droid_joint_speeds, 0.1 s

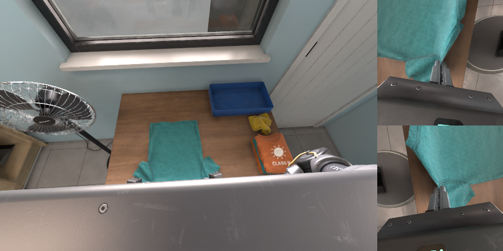R joints 27 32 -122 104 35 -48 -13, 235 -102 33, 38 38 -84, 89 9 45, 2. L joints 1 48 -81 107 16 -33 -25, 232 200 34, 39 -38 -84, -90 6 -44, 3. Torso joints 937. Base. Camera 115 -3 855, 48 -3 -88, -6 -100 0

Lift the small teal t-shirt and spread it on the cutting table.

[-0.01, 0.00, 0.01, -0.05, -0.06, 0.05, 0.07, 1.00, 0.01, -0.03, 0.00, -0.07, -0.02, 0.05, 0.06, 0.96, 0.000, 0.000, 0.000, 0.00]
